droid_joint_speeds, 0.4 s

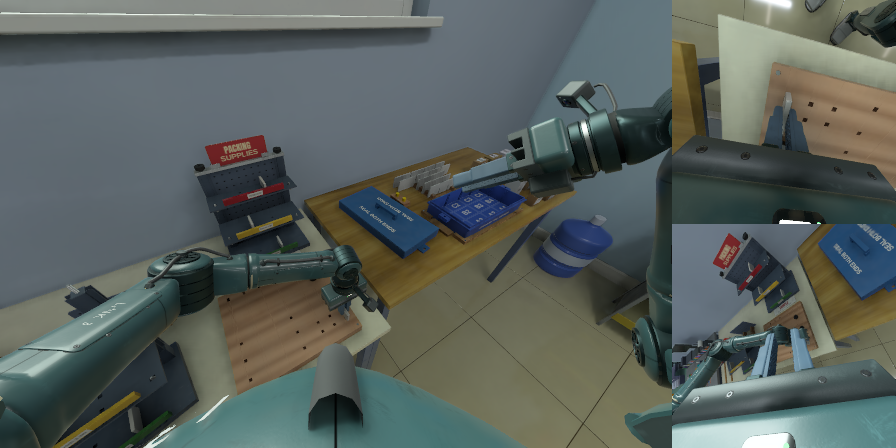R joints 42 45 0 125 86 -98 39, 426 -209 449, 46 61 -64, 35 -79 -50, 20. L joints 61 6 -95 72 64 -74 -79, 430 -22 32, 0 -1 -100, -50 86 0, 6. Torso joints 495. Base. Head 0 42. Camera 113 0 641, 74 0 -67, 0 -100 0

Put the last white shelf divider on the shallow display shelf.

[0.00, 0.00, 0.00, 0.00, 0.00, 0.00, 0.00, 0.82, 0.32, 0.12, 0.06, 0.54, 0.17, -0.32, -0.07, 1.00, 0.000, 0.000, 0.000, 0.000, 0.00, 0.00]
